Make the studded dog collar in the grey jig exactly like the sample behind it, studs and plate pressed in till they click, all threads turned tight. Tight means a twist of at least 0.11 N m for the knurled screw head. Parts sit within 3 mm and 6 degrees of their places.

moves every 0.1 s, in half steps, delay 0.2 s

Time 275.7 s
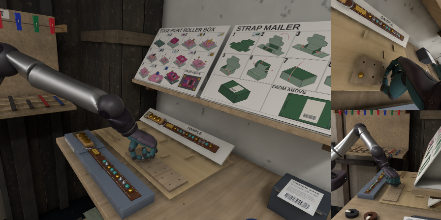C518 R485594396500600500594500533002t518533607i519557608m506544568r490540560l478540555e377517394

R389490476r500501499
R377498475
R381500474t500504498i501495497m500500499r500501499
R400502479t500505497i501494496r500501498l500500499
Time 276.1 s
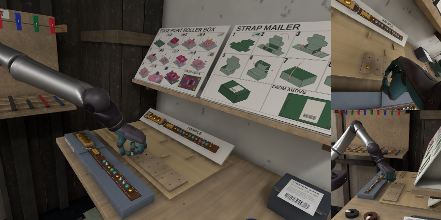C518 R474590394501600500594499533003t518533607i518557608m506545565r490541558l478541552e365511390

R424504482t500506497i501493496m500500499
R449508488t500507496i501492496m500500499r499501499
R467512490t500504498i501495498r499501499
R481510493t500503498
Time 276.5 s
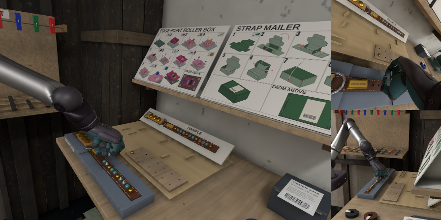C518 R456591391501600500594499533003t518533607i518557608m507545564r490542557l478541552e348508384

R492506495501500502500r500501500
Rm500500501r500500501
hold
hold
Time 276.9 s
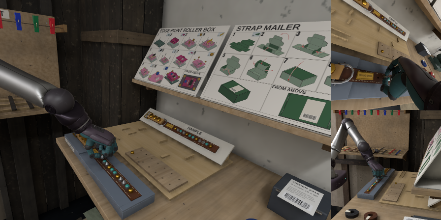C518 R452592390501600500594500533003t518533607i518557608m507545563r490543556l478541551e345508383

R499500498
R499502498e501496494
R499506498
R499508498
R501508497
